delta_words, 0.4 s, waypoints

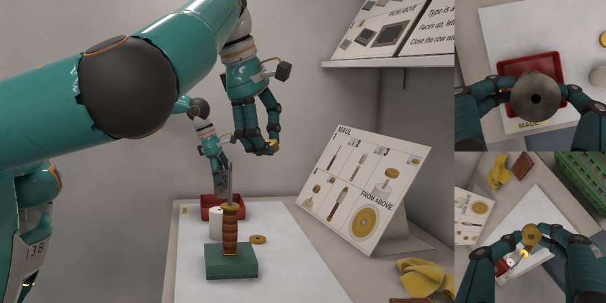R 70 123 690, 33 93 16, -53 32 -78, 21, tips 0 -20 145, 12 18 146, -12 18 146. L -7 339 1204, 34 94 -6, -14 -1 -99, 47, tips 0 38 135, 12 -24 128, -12 -27 128. Base. Camera 1247, 0 20 98, 100 0 0

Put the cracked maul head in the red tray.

R up 1 close 15t500521491i500483494m500484494 L down 7 away 1 tipaway 0 close 15t500489497i500506497m500507497 B500500500
